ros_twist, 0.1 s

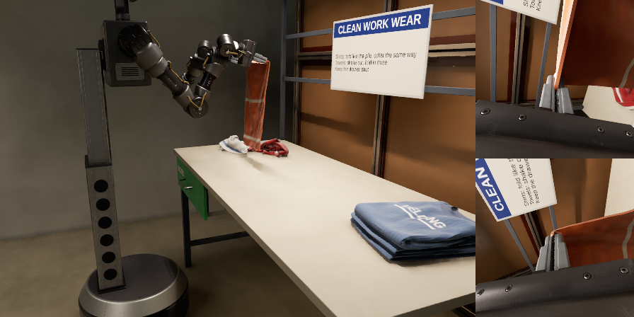R 646 -233 1349, 94 14 -31, -31 -4 -95, 3. L 646 35 1340, 92 -21 -33, -33 5 -94, 3. Base. Camera -134 -1889 1340, 35 90 -24, 93 -37 -1

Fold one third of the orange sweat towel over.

right_twist: {linear: {x: 0.000, y: 0.000, z: 0.000}, angular: {x: 0.00, y: 0.00, z: 0.00}}
right_gripper: {position: 0.000}
left_twist: {linear: {x: 0.002, y: 0.004, z: 0.006}, angular: {x: 0.00, y: 0.00, z: 0.00}}
left_gripper: {position: 0.000}
cmd_vel: {linear: {x: 0.000, y: 0.000}, angular: {z: 0.00}}
